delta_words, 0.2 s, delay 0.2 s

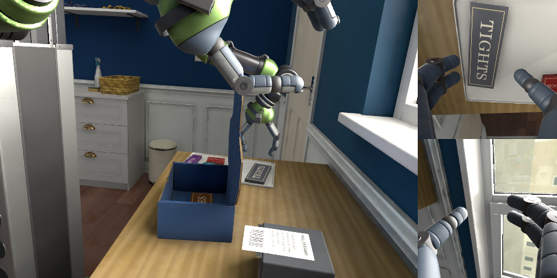R 97 -9 330, 95 31 -1, 31 -95 0, 50, tips 0 -34 146, 12 32 147, -12 32 147. L 176 284 945, 5 100 -1, -95 5 31, 67, tips 0 43 145, 12 -42 147, -12 -42 146. Base. Camera 378, 2 27 96, 100 -6 0

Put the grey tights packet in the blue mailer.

R left 1 tipaway 0 open 1t500500500i500500500m500500500 L right 6 down 1 near 2 cw 1 open 1t500500500i500499500m500499500 B500500500
